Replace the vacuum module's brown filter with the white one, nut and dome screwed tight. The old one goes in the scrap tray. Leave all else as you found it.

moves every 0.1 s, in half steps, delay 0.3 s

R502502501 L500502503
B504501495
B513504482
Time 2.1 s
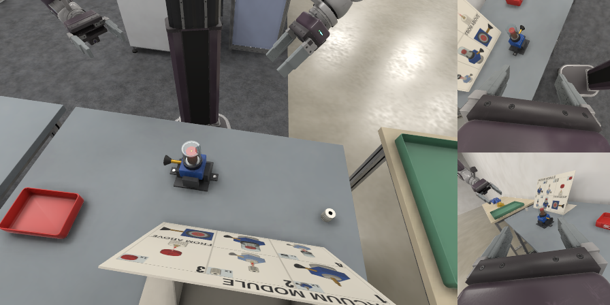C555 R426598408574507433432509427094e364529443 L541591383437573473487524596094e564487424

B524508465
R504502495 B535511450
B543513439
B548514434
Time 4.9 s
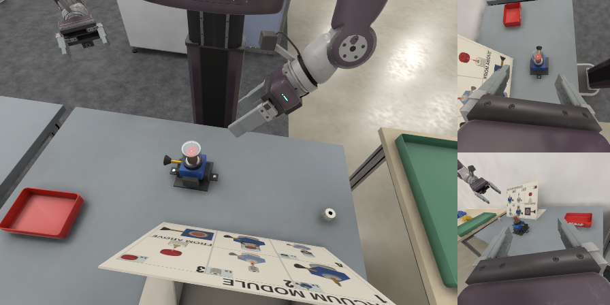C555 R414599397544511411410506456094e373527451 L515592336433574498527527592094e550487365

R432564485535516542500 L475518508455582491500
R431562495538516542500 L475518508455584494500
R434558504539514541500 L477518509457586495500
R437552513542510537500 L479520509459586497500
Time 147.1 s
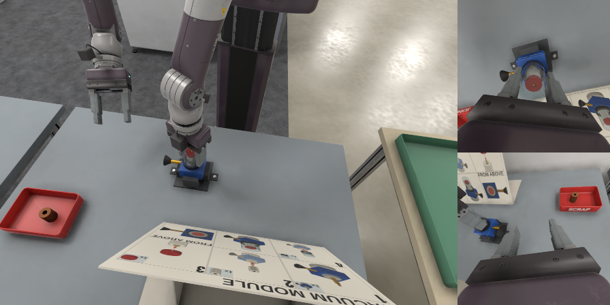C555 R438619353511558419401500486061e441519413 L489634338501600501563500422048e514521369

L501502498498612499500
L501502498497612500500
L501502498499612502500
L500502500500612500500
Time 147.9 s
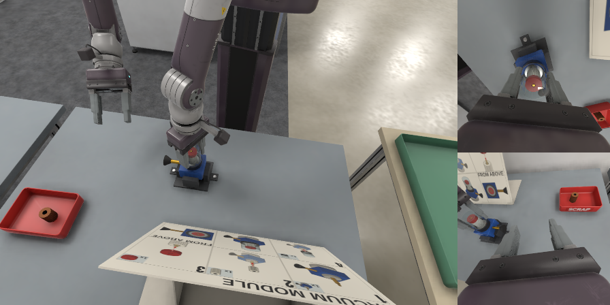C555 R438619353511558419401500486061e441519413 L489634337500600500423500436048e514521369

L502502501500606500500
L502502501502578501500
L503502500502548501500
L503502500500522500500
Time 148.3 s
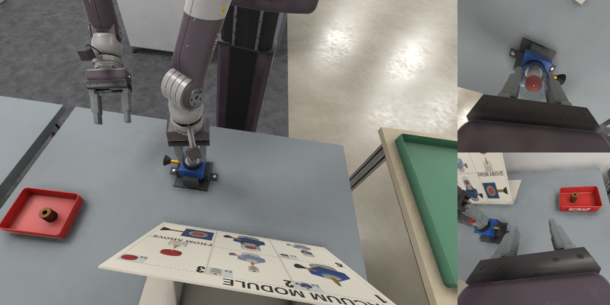C555 R438619353511558419401500486061e441519413 L489634337500600499401500513048e514521369

hold
hold
L503502500500500500510
hold
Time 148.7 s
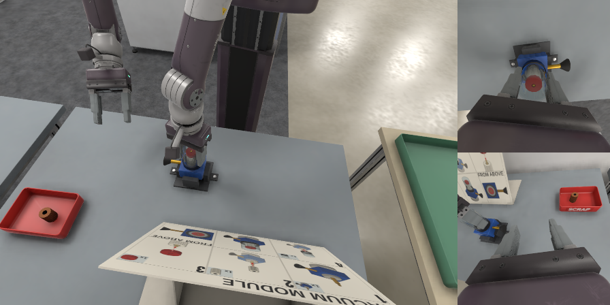C555 R438619353511557419401500486061e441519414 L488634337500600500410500543048e515521369

hold
hold
L502500504500492500500
L502500504499458502500
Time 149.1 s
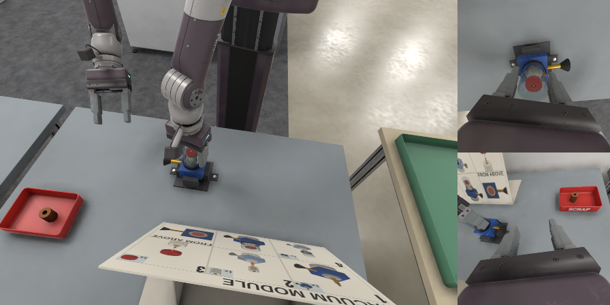C555 R438619353511558419401500486061e441519413 L489634337500600500410500543058e515521369

L502500501499420502500
L503502500500402500500
L503502500500398500500
L502502501500398500500
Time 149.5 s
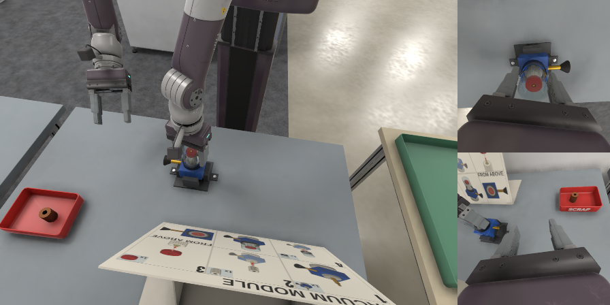C555 R438619353511558419401500486061e441519414 L489634337499600499403499524058e515521369

L502500501500398500500
L502500501500400500500
L502500501500398500500
L503500503500398500500
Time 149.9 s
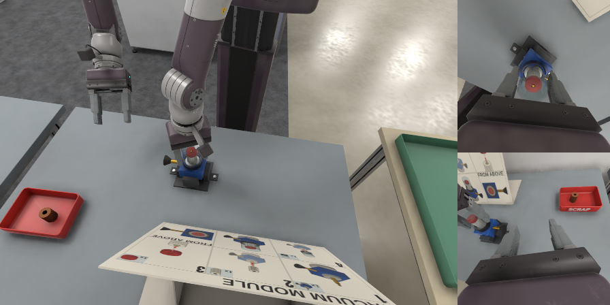C555 R438619353511558419401500486061e441519414 L489634337500600499413500451058e514521369

L503500503500398500500
L502502501500400500500
L502502501500400500500
L502500501500398500500
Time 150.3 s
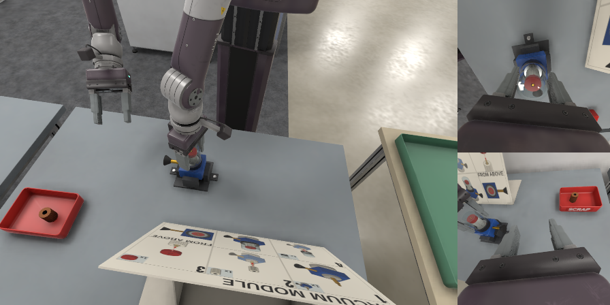C555 R438619353511558419401500486061e441519414 L489634337500600499471499404058e514521369

L503500500500398500500
L503500500500398500500
L503500503500404500500
L502500501500428500500
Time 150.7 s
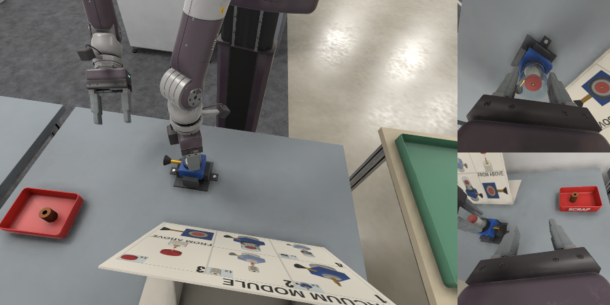C555 R438619353511558419401500486061e441519414 L489634337501600500552499415058e514521369

L502502501500454500500
L502502501500478500500
hold
hold
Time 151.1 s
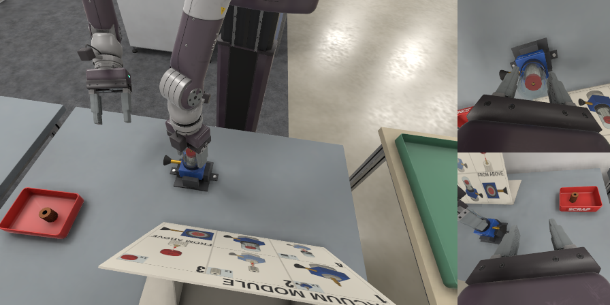C555 R438619353511558419401500486061e441519414 L489634337501600500588499452058e514521369

L503502503500502500485
hold
hold
hold
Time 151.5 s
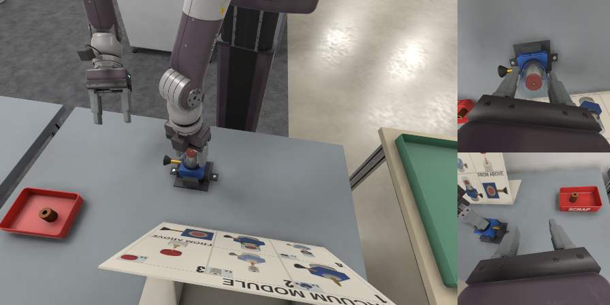C555 R438619353511558419401500486061e441519414 L489634337501600501590499457056e514521369

L502500501500506500493
L503502500500540500504
L503502500499576502500
L503502500499592502500
L503502500500596500500
